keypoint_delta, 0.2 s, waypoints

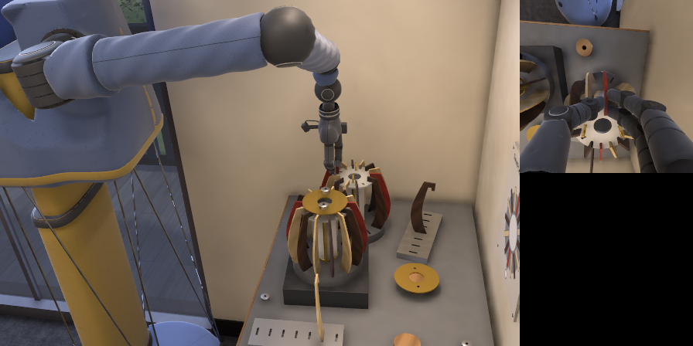R 144 843 1443, 3 100 6, 25 -6 97, 0, tips 0 -11 176, 15 10 177, -15 9 178. Base. Camera 1071, -5 51 86, 100 10 0

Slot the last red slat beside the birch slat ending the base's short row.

R500505500t500527484i500479489m500476487 B500500500
